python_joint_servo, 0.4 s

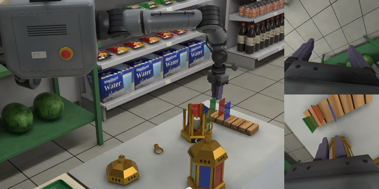R joints 56 98 -91 84 -57 8 -41, 242 -697 166, 0 0 -100, -88 -48 0, 20. L joints 30 -12 -29 78 15 -109 17, 535 -2 199, 0 0 -100, 0 100 0, 94. Torso joints 530. Base. Camera -1435 -239 998, 90 -5 -43, -7 -100 -3
right.servo_j([0.984, 1.714, -1.581, 1.460, -0.993, 0.143, -0.708])
right.gripper.move(0.020)
left.servo_j([0.517, -0.201, -0.499, 1.354, 0.254, -1.909, 0.288])
left.gripper.move(0.094)
torso.move(0.530)
base.move(0.000, 0.000, 0.000)

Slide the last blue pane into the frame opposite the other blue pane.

right.servo_j([0.944, 1.581, -1.549, 1.146, -1.008, 0.241, -1.088])
